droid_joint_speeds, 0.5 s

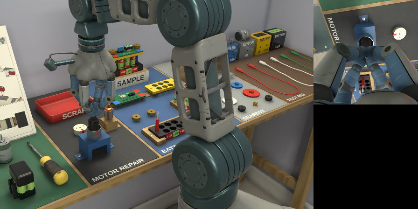R joints -16 13 9 98 -1 73 61, 580 65 131, 0 0 -100, 53 -85 0, 0, tips 0 -8 157, 8 0 157, 0 8 158, -8 0 157. Torso joints 477. Base. Camera -145 540 639, 63 -60 -49, -67 -74 5

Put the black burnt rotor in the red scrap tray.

[-0.07, -0.19, -0.07, -0.35, 0.94, 0.18, -0.67, 1.00, 0.000, 0.000, 0.000, 0.000, 0.000, 0.000, 0.000, 0.000, 0.000, 0.000, 0.000, 0.000, 0.000, 0.000, 0.000, 0.000]
